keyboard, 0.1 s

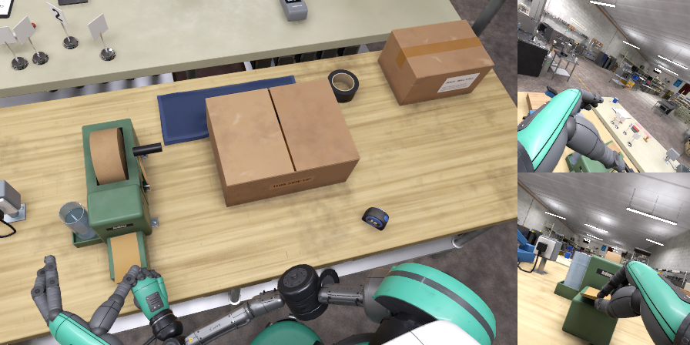R -256 1105 237, -56 62 55, -17 -73 66, 0, tips 15 39 125, 17 53 126, 6 43 74, -10 40 66, -22 39 60. L -198 616 145, -3 29 96, 98 18 -3, 96, tips 15 12 123, 21 -106 124, 4 -106 125, -13 -107 122, -28 -104 102. Camera 1202, 6 89 45, 100 -7 0

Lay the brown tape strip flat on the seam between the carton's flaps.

R> r1 thumb 0 1 0
